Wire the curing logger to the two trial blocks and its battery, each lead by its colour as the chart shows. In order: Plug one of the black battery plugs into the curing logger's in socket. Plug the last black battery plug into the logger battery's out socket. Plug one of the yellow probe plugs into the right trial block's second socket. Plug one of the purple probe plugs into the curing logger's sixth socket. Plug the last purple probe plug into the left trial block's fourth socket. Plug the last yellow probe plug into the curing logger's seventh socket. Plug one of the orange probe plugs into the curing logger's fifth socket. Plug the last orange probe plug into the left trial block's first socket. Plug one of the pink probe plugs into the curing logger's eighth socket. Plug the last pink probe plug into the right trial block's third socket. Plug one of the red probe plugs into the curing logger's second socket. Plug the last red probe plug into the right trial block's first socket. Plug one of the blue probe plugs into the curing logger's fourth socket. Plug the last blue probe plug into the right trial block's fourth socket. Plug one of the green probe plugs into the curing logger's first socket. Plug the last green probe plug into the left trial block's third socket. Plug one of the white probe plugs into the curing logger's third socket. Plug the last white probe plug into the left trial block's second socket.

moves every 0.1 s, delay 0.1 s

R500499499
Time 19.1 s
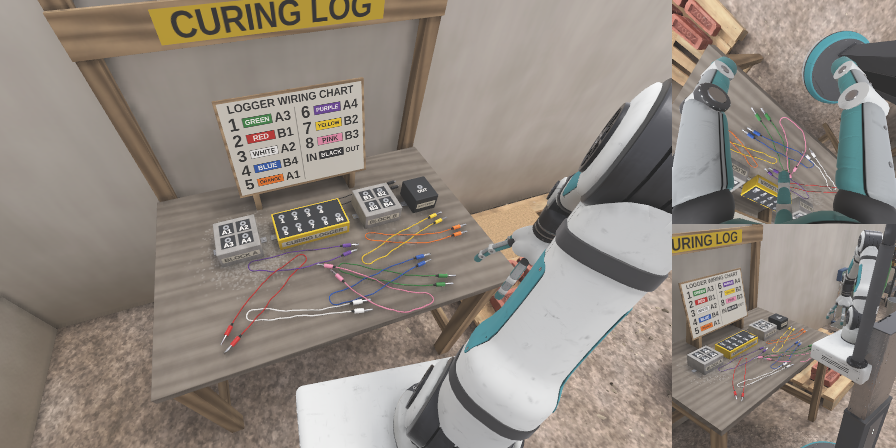C549 R613668356500600500402500483158t500410647i585472647m553573647r447573647l415472647e565536298

Ri502499499l498499499
Ri510497495l490497495
Ri519494489l481494489
Ri518494489l482494489
Ri516495489l484495489
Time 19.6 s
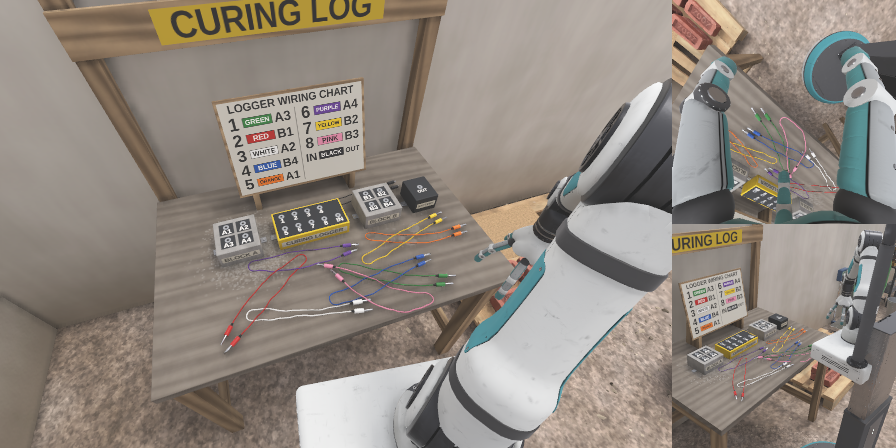C549 R613667356500600500402500483158t500410647i598468640m553573647r447573647l402468640e565536298

Ri512496491l488496491
hold
hold
hold
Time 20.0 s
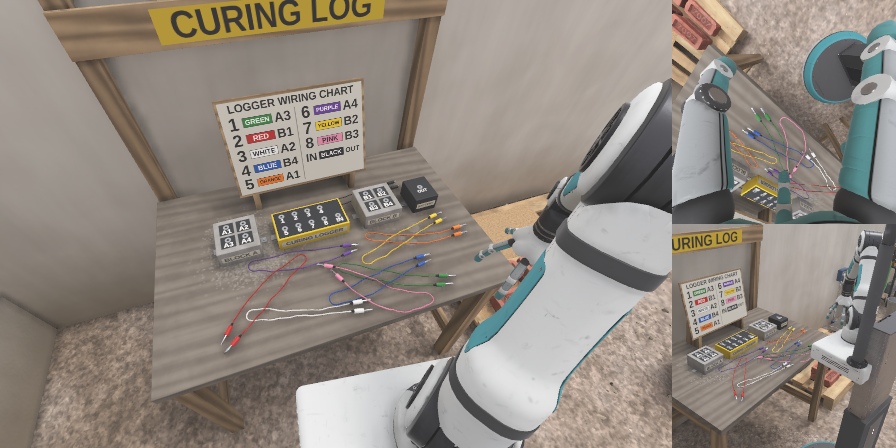C549 R613667356500600500402500483158t500410647i612463630m553573647r447573647l388463630e565536298

B502498501
B508491503
R500500500 B515482507
B523474510
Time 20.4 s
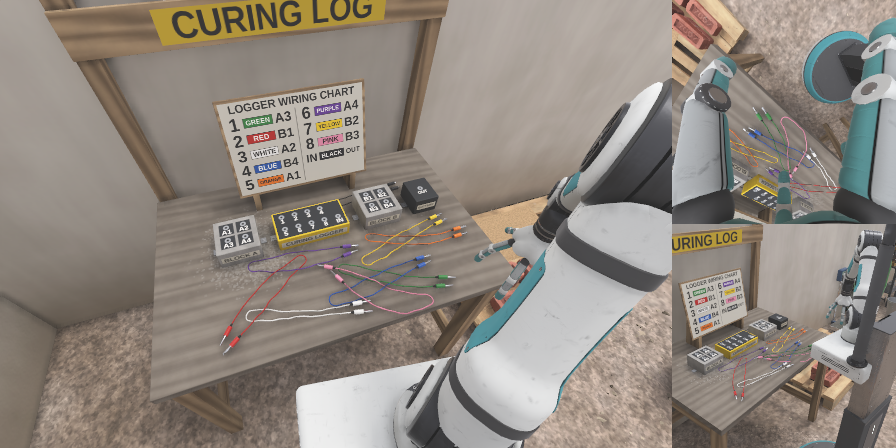C549 R613667357500600500401500483158t500410647i613463629m553573647r447573647l387463629e565536299

B530467512
B536461514
B539456517
B542454518
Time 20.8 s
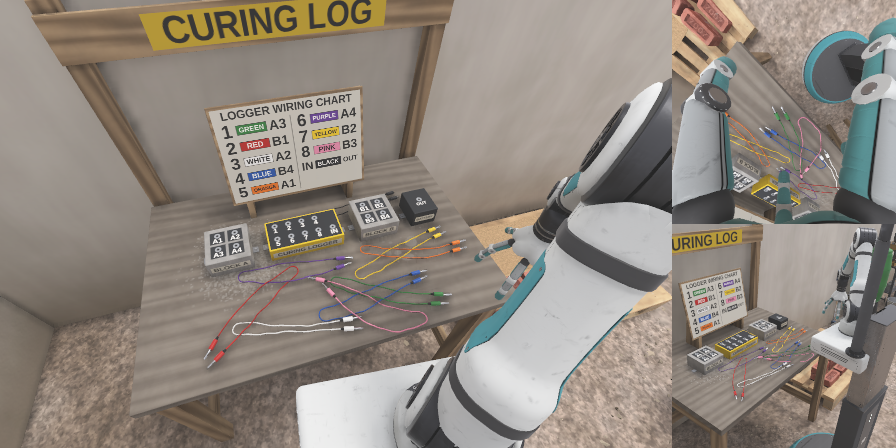C549 R613667357500600500401500483158t500410647i613463629m553573647r447573647l387463629e563536296

B544452519
B544452519
B542454518
B539457516
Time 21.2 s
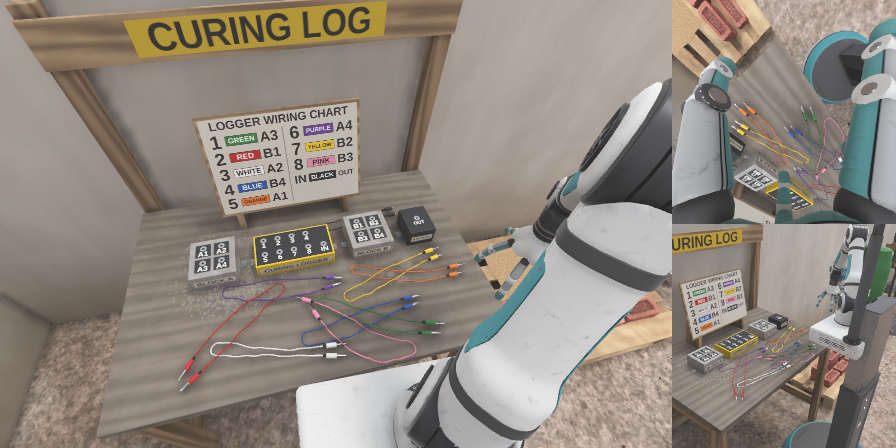C549 R613668356500600500402500483158t500410647i613463629m553573647r447573647l387463629e564536298

B534462515
B529468513
B523475510
B515482506
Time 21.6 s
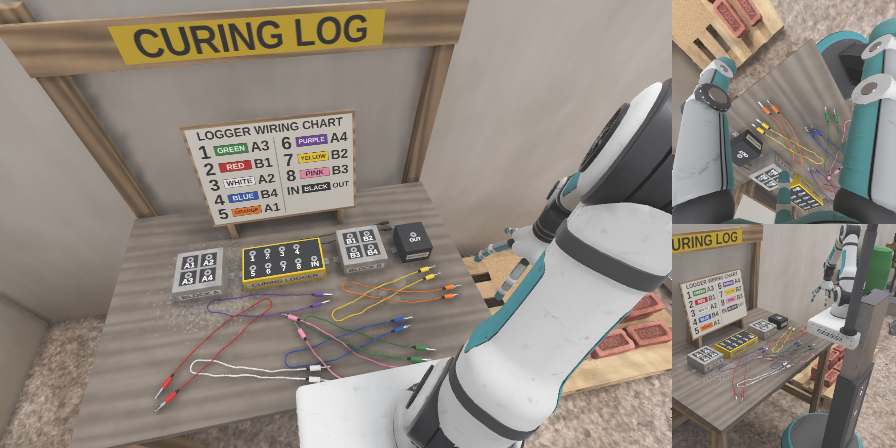C549 R612668356500600500402500483158t500410647i613463629m553573647r447573647l387463629e563536296

B507491503
hold
hold
hold
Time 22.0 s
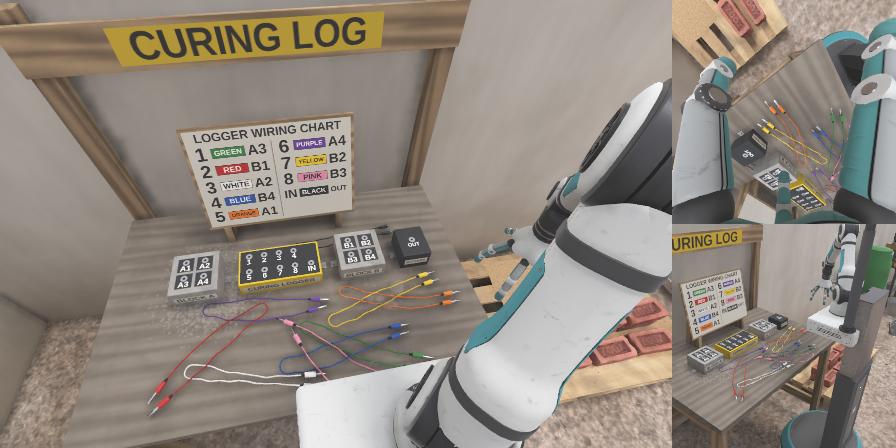C549 R612667356500600500402500483158t500410647i613463629m553573647r447573647l387463629e564536298

hold
hold
hold
hold
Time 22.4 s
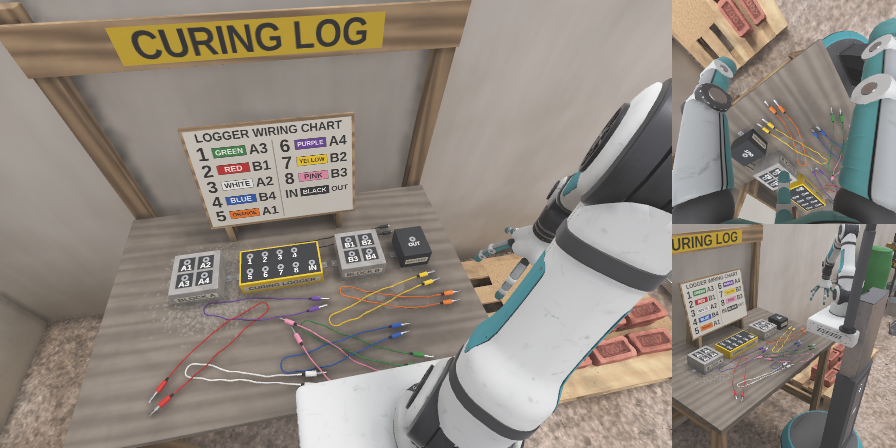C549 R613668356500600500402500483158t500410647i613463629m553573647r447573647l387463629e564536298

hold
R500502499
R500509499e500509500
R500517499e500518500
R499523499e500522501
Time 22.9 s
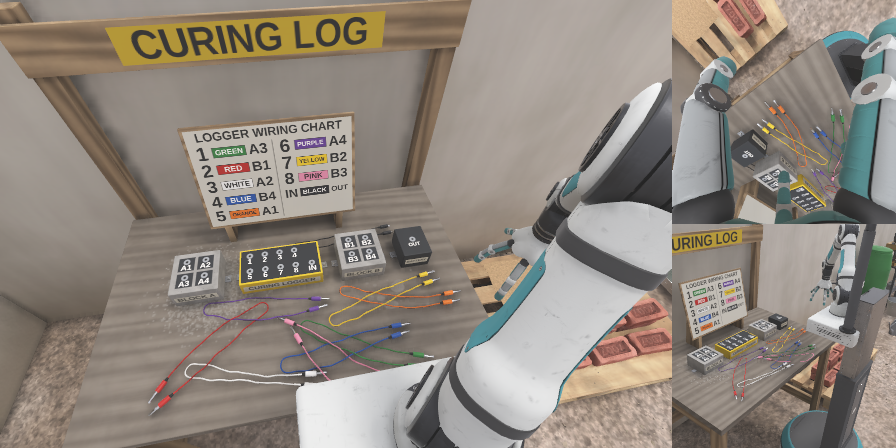C549 R613668357500600500402500483158t500410647i613463629m553573647r447573647l387463629e565537299

R500524500e502522502
R500522499e501521501
R500518499e499520499
R499511499e497517496
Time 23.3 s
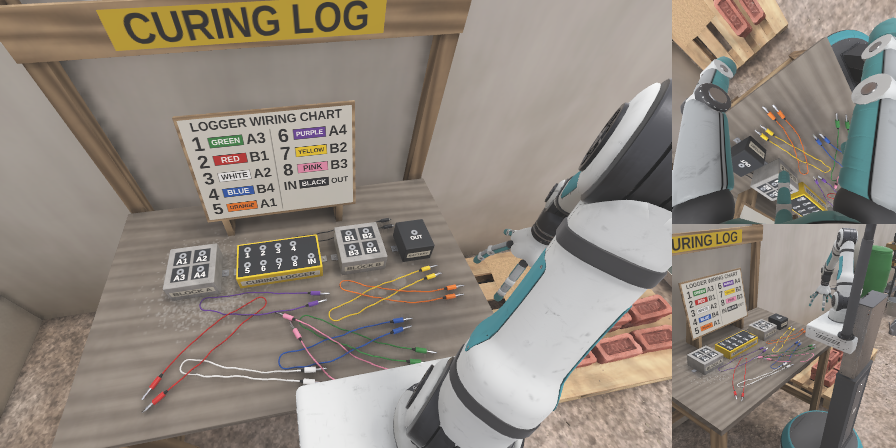C549 R613669357500600500402500483158t500410647i613463629m553573647r447573647l387463629e565538299

R499504499
hold
hold
hold
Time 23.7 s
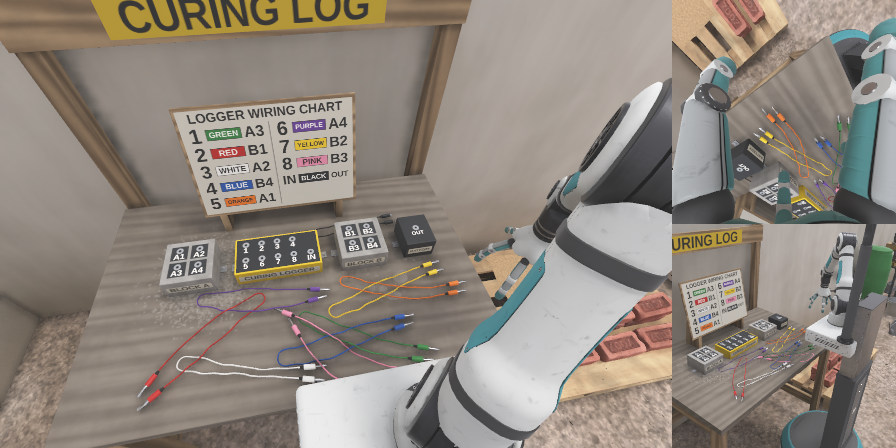C549 R613667356500600500402500483158t500410647i613463629m553573647r447573647l387463629e565536298

hold
R488505515500505500500t500503500m499498500r501498500
R475510531500511500500t500506500m497495500r503495500
R466514542500516500500t500509500m495493500r505493500
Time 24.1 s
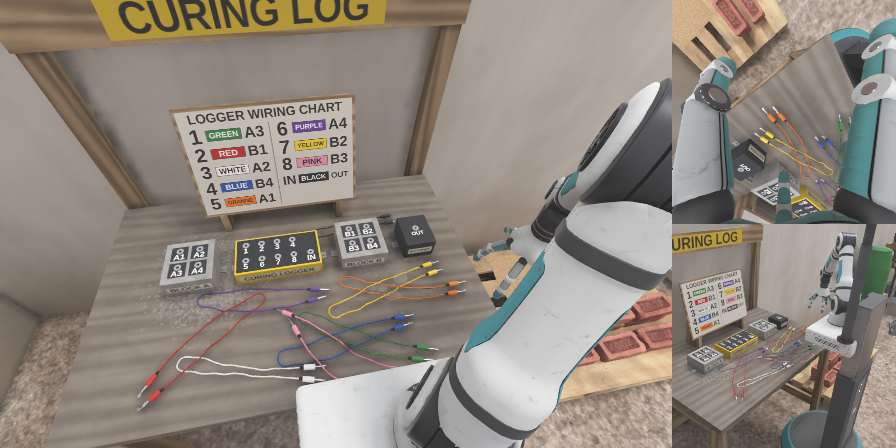C549 R611668359500600500401500486158t500411647i613463629m552572647r448572647l387463629e564537300

R463515547500521500500t500510500m494492500r506492500
R461516549500525500500t500509500m494492500r506492500
R461515549501528500500t500507500m494492500r506492500
R462515548501530500500t500505500m494491500r506491500
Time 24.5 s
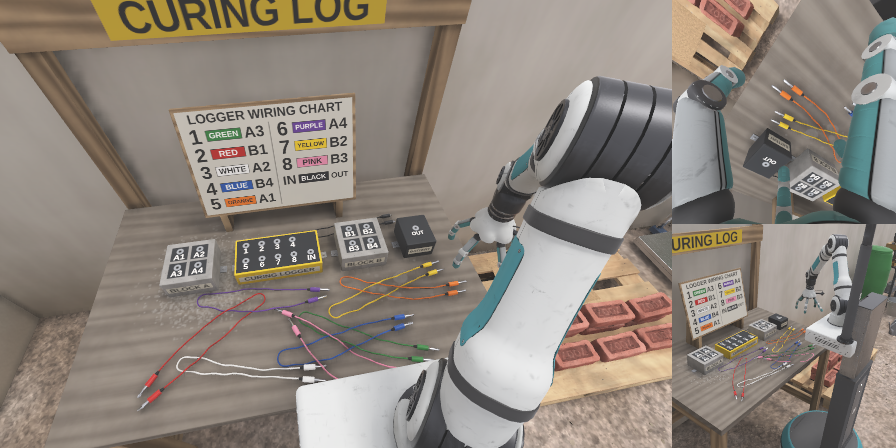C549 R597674376500600499401500511142t500421647i613463629m546564647r454564647l387463629e562543313

R462516548501531500500t500505500m493491500r506491500
R461516548501532500500t500506500m493491500r506491500
R461515547501532500500t500507500m493491500r507491500
R462515547501532500500t500508500m494491500r507491500
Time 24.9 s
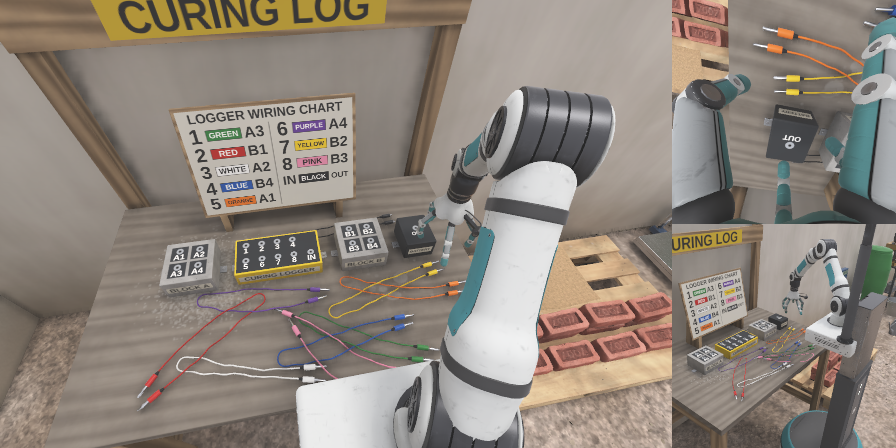C549 R579682400501600499419501559117t500430647i613463629m538552647r462552647l387463629e558552327

R462515548501531501500t500508500m494491500r507491500
R462515548501530501500t500508500m493491500r507491500
R462515548501528500500t500508499m493491498r507491498
R463515547501524500500t500508499m493490494r507491494
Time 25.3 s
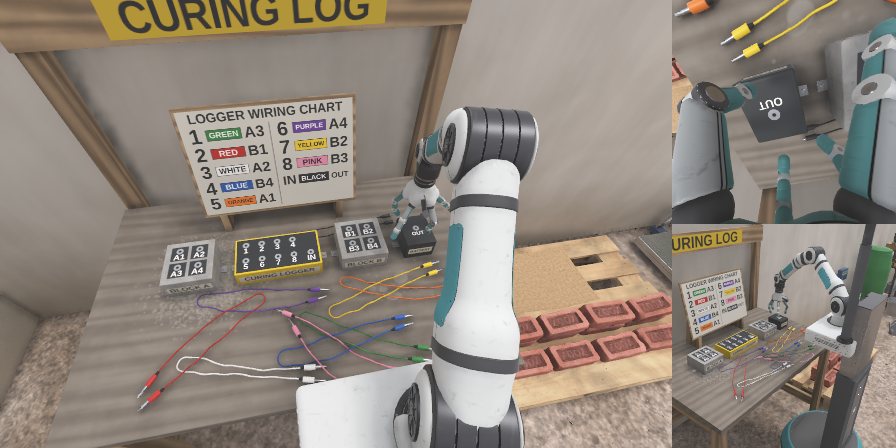C549 R562689422500600499454501589092t500440647i613463629m530541647r470541647l387463629e551566341

R465515544501520500500t500509500m493490491r507491491
R469513539501515500500t500510500m494491489r506491489
R475510532502510500500t500511497m494492491r506492491
R485505519502505501500t500511493m494492495r506492495
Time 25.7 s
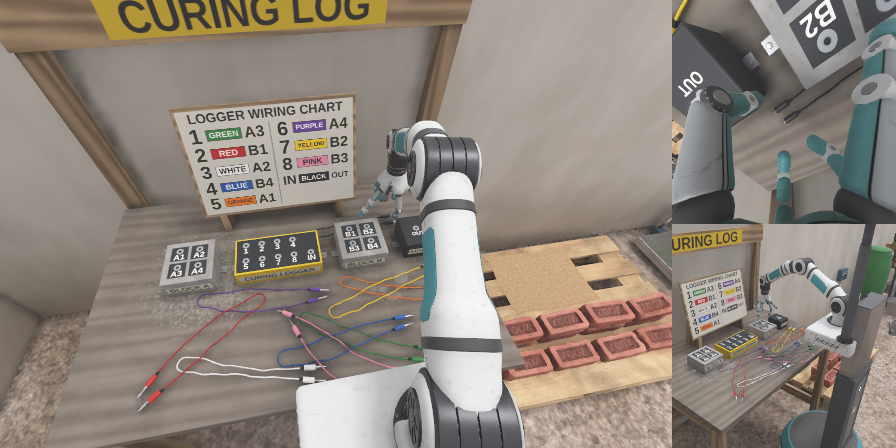C549 R547696441501600499484501599064t500451646i613463629m521529638r479529638l387463629e544585352

R494501507501502501500t500511490m494492498r506491498
R500499501t500510489m496495499r504495499
Rt500510493m497495499r503495499
Rt500509497m498497500r502497500
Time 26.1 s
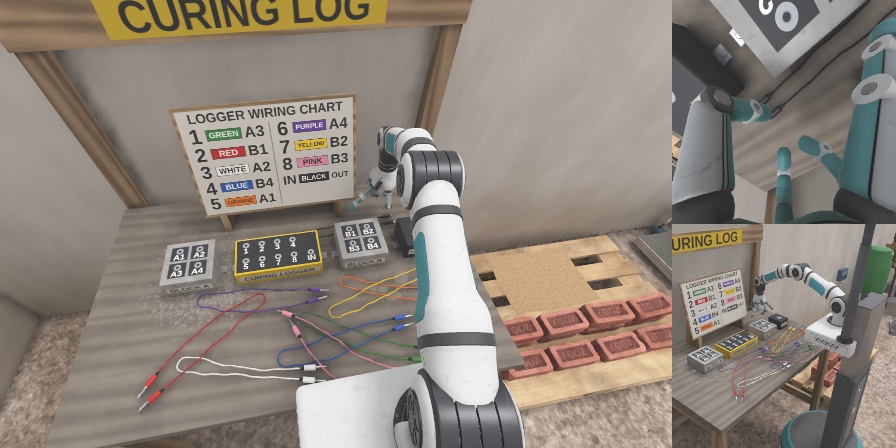C549 R542698447500600500489500599040t500466636i613463629m514520633r485520633l387463629e542591354

Rt500508499
Rt500506500
Rt500505500
R501498498t500503499i499500500m499498499r501498499l501500500
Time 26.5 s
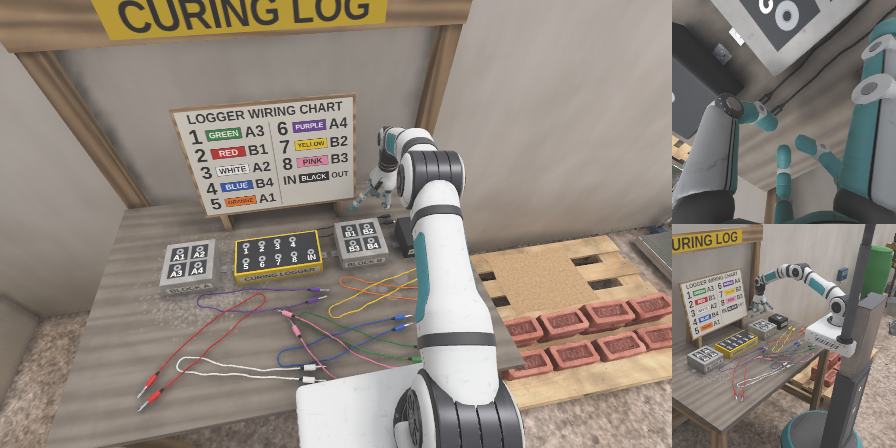C549 R542698447500600500489500599029t500476633i613463629m513517633r487517633l387463629e542591354

Rt500501500i500500499m499500500r500500499l500500499
R501498498i501500500l499500500
Rm500501500r500501500
hold
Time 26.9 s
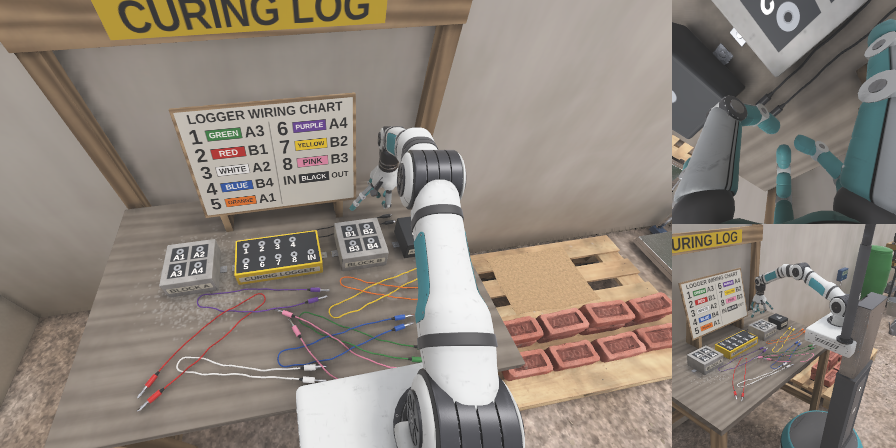C549 R543698447500600500489500599025t500479632i612463629m512516633r488516632l388463629e542591354

hold
R500517500500498500500t500501499m500499499
R500535501500496500500t500503498i498501502m499497499r501498499l502501502
R499542501500496500500t500501500i500500501m500499500r499500500l500500501
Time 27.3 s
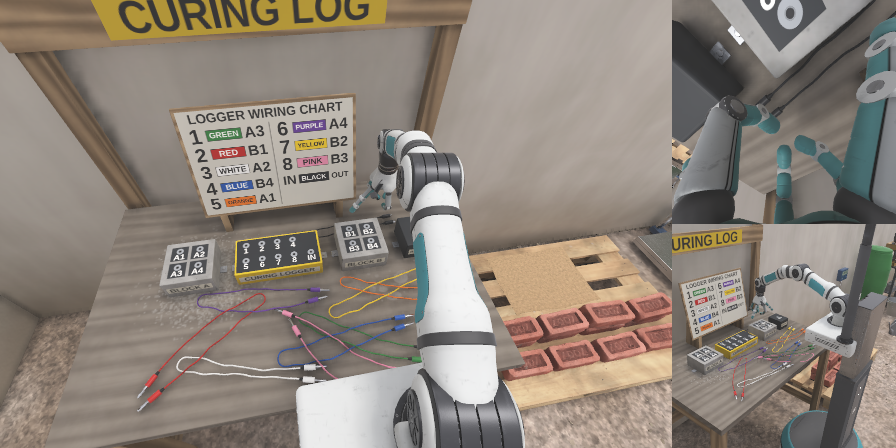C549 R542703447500600500487500599026t500479632i613463629m512517632r488517632l387463629e542593355

R499538502501496500500t500502499i498500502m499498499r501498499l502500502
R500532500t500499501i500500499m500501501r500500501l500500499
R501525499500499500500
R501515500t500499501i503499497l497499497
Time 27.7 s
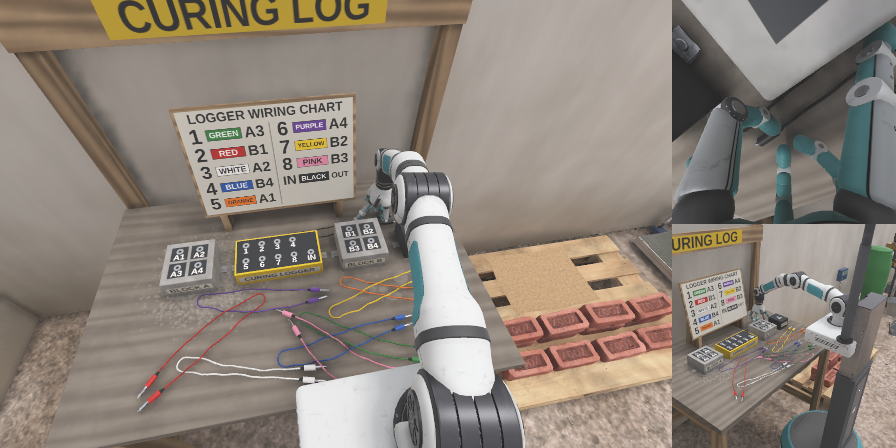C549 R542717447500600500482500598023t500481632i611464631m511515632r488516632l389464631e542606357

R500509499i502499498l498499498
R500504499
R501502499i504499496l496499496
R501502499l496499496
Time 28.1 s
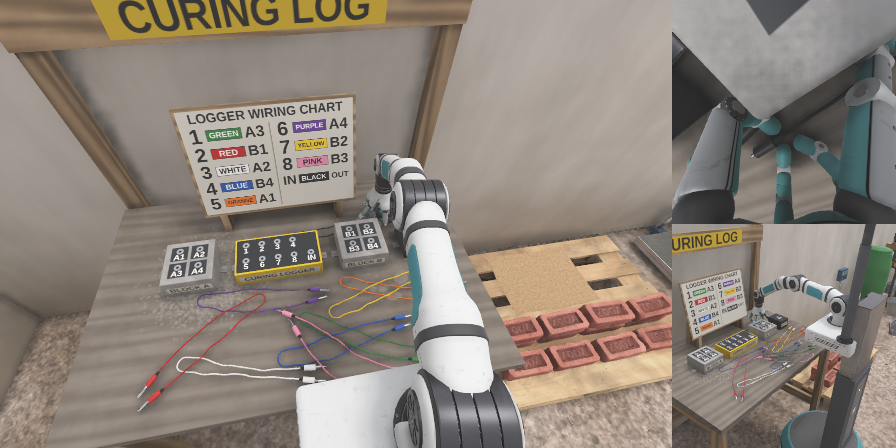C549 R542722448500600500482500598024t500480632i610464632m511516633r488516633l390464632e542611358

Ri505499495
Ri505499495
Rt500501501i503499497m499498500r501499500l497499497
Rt500504501i502499498m497496500r503496500
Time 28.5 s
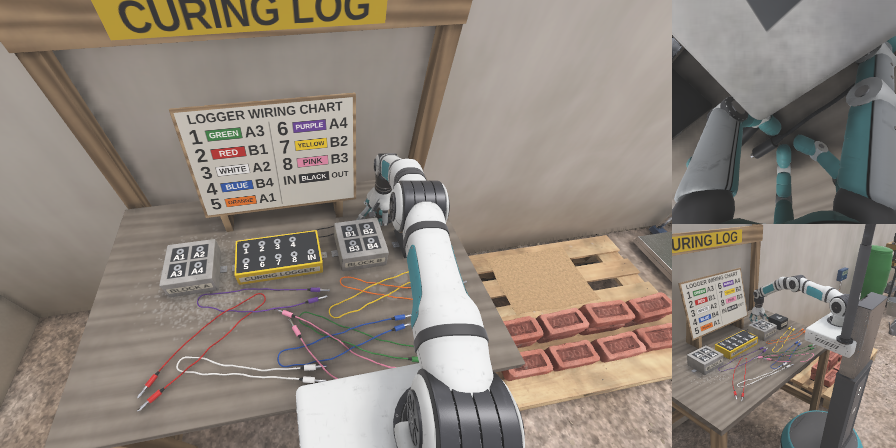C549 R542723448500600500482500598024t500481632i611464631m511516633r488516633l390464632e542612358

Rt500504501m497496500r503496500
Rt500504500m497496500r503496500
Rt500505500m497496500r503496500
Rt500505500m497496500r503496500
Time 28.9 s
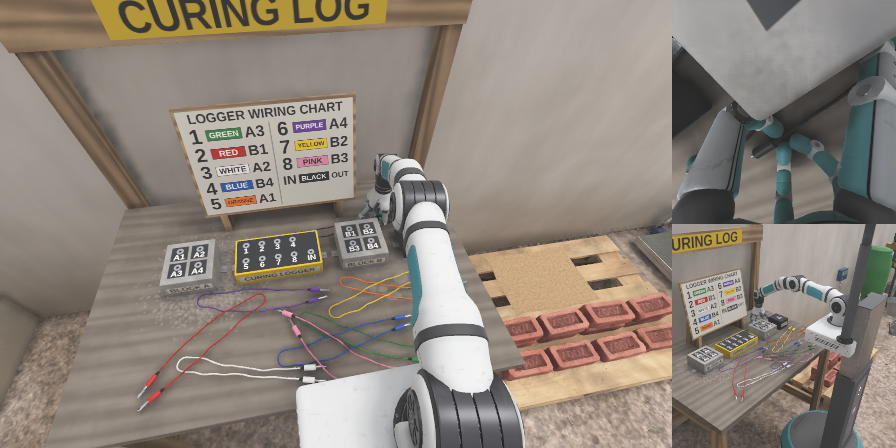C549 R542723448500600500482500598013t500486632i612464630m508512633r491512633l389464631e542612358

Rt500505500m497496500r503496500
Rt500505500m497496500r503496500
Rt500499500m496495500r501500500
Rm496495501
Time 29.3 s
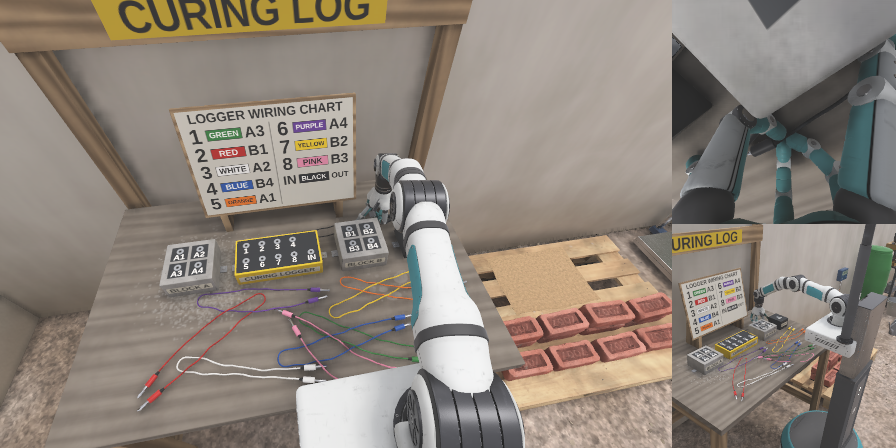C549 R542722448500600500482500598005t500490633i612464630m507508634r493509634l389464631e542612358

Rt500499499m495494501
Rm495494500
Rm495496499
Rt500503498i501500499m498499498r502497498l498499498
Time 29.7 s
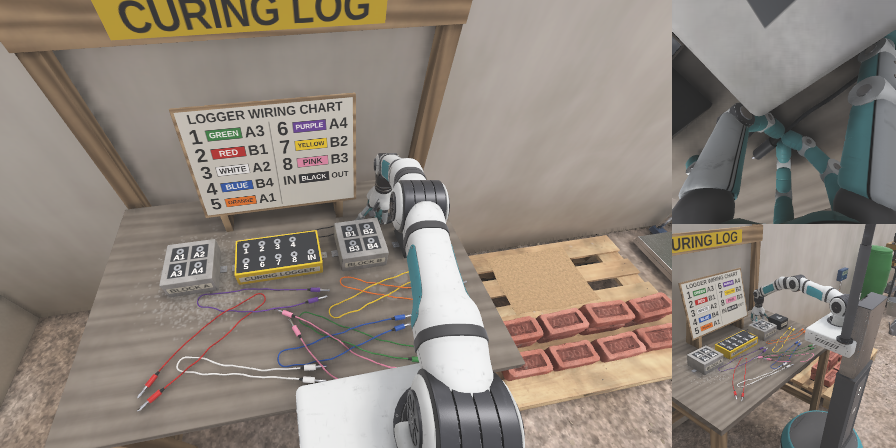C549 R542722448500600500482500598004t500487634i612464630m504502635r492510634l389464631e542611358

Rt500506496i499501501m496498496r504495496l501500500
R501502497t500509494i495502504m495496494r505494494l504501503
Ri493502506l506502505
Ri494502505l505502504
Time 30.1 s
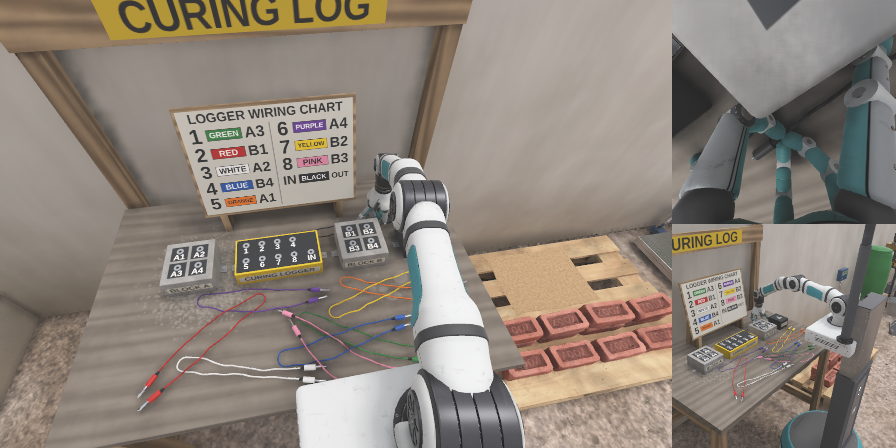C549 R542722448500600500482500598002t500489633i607465634m504503634r493509633l394465635e542611358

Ri495501504l505502504
Ri495501504
Ri494502504l504501503
Rl504501503
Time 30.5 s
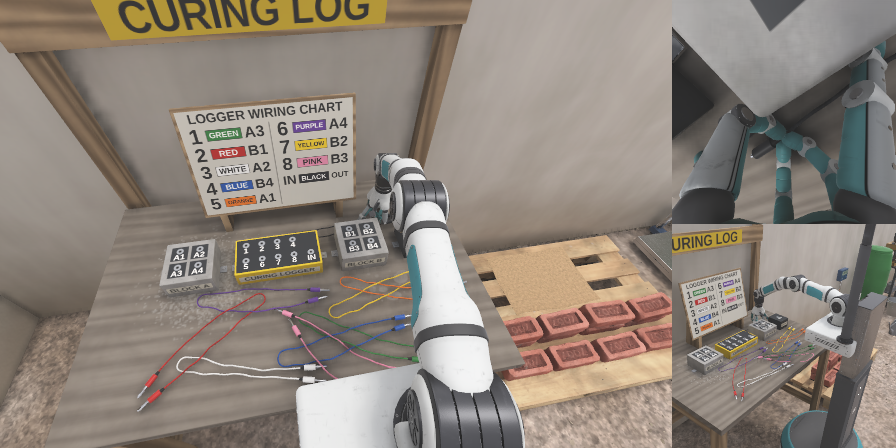C549 R542722448500600500482501598002t500489633i605466636m504503634r493508633l396466637e542612358

hold
R501496498i494502504r505495495
R502490499
R510487501t500506495i493502504m495495496r504495496l503501502
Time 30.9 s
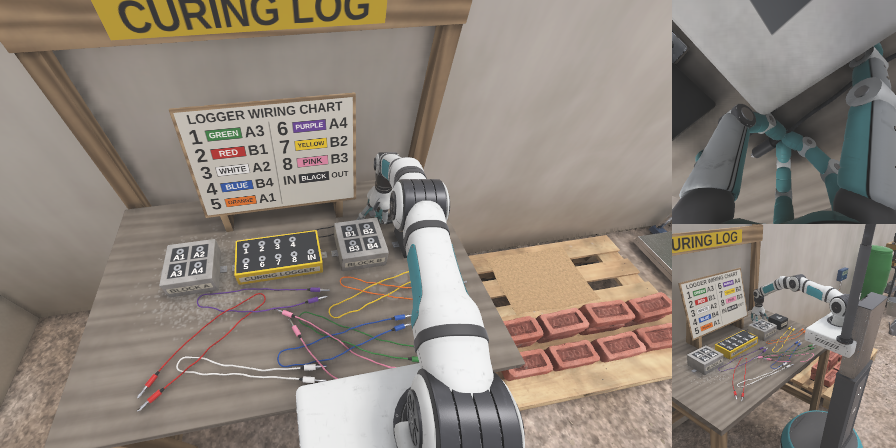C549 R542722448500600499482501598002t500489633i603467637m504503634r493508633l397467638e542611358

R519487503t500504497i493502504m496497497r503497497
R526491503t500503498m497497498r502497498l499500499
R528496504i496501502
R530499505i499500500l495498497
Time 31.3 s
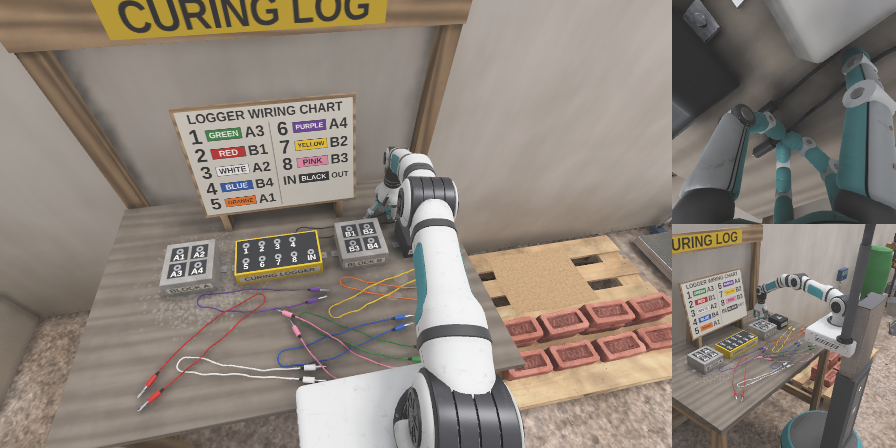C549 R551717449500600500482500598002t500489633i594470643m504503634r493508633l403468642e545609358

R529499505
R524502503i502499499l495498496
R517506502
R509510501l501500500
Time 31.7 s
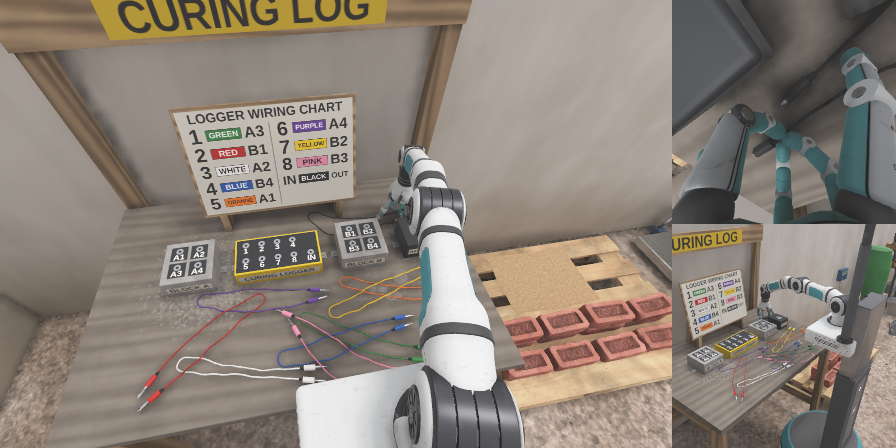C549 R562718452500600500482500598002t500489633i594469642m504503634r493508633l398467639e551616357

R503511499l502501501
R501507498t500501497i504499498m499501498r502499498l499500499
Rt500496499i508498495m504507499r498504499l492498494
Rt500493499i510497493m508513500r496507499l496499497
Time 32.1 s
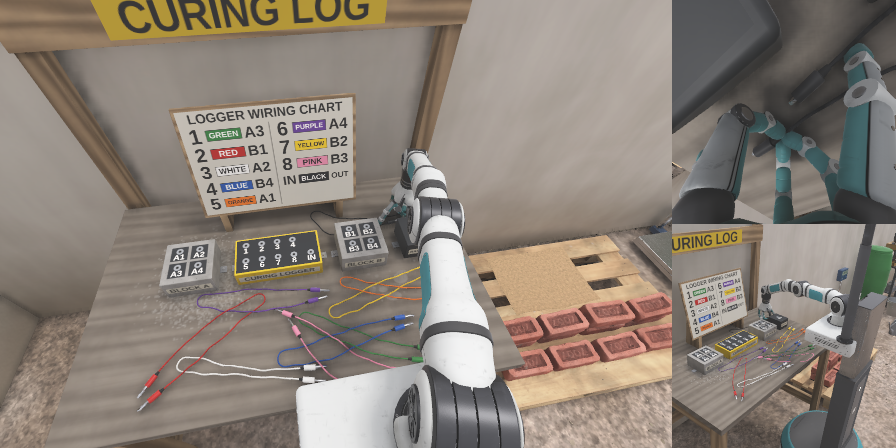C549 R564721452499600500482500598003t500488632i598468640m504503633r493509633l399467638e552623357

Rt500493500i509497493m507512499r496506500l490497492
Ri507498495
Ri508497493m502503500
hold
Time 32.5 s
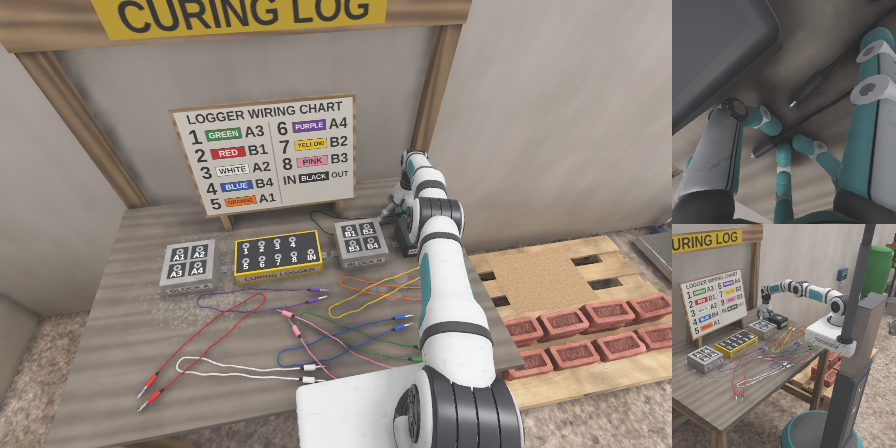C549 R564722452500600500482500598022t500481632i609465632m511516632r489515632l388464630e552623357

Ri502499498
R500497499i501499498
R500494499
R500487498
R500479498i502500498
